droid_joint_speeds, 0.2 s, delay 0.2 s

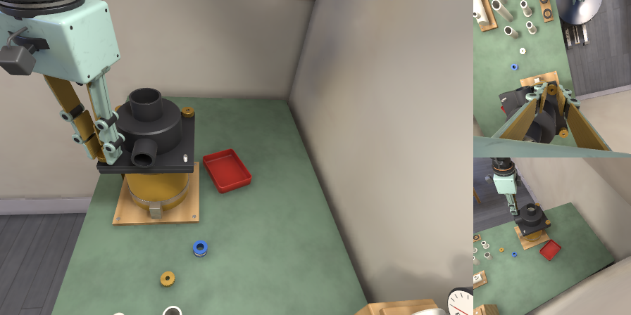R joints 34 34 110 -1 33 169, 631 -407 229, 3 -2 -100, 38 93 -1, 26. Torso joints 166. Camera 250 -584 581, 70 -14 -70, -10 -99 9

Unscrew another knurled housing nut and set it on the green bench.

[-0.01, 0.01, -0.02, -0.03, 0.05, -1.50, 1.00, 0.000]
